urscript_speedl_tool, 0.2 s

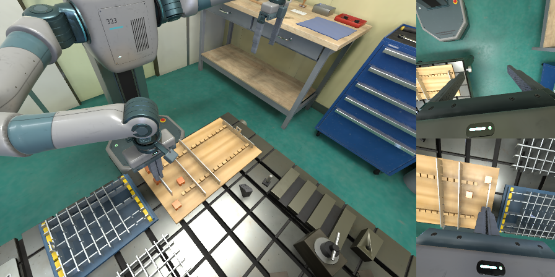R -121 551 288, 0 100 0, -75 0 -67, 3. L 277 362 854, 0 100 0, 72 0 69, 128. Base. Camera 662, 6 77 63, 100 -8 0

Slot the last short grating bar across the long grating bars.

speedl(in_tool([-0.009, 0.228, 0.002, 0.00, 0.00, 0.00]), a=5) # right
rq_move(255) # right
speedl(in_tool([0.000, 0.000, 0.000, 0.00, 0.00, 0.00]), a=5) # left
rq_move(0) # left
set_base([0.000, 0.000, 0.00])
